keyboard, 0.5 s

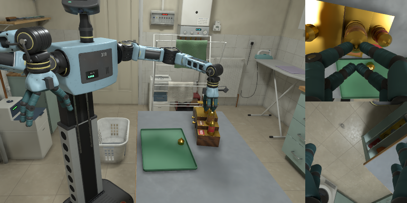R -316 314 593, 0 100 0, 60 0 80, 112, tips 19 -66 131, 19 66 131, -19 66 131, -19 -66 131. L 334 516 1076, 1 100 0, 7 0 -100, 8, tips 18 12 130, 19 -12 129, -19 -7 129, -19 7 129. Base. Camera 707, 1 41 91, 100 -4 0

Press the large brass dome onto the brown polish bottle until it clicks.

R> a1 L> a1 f12 x8
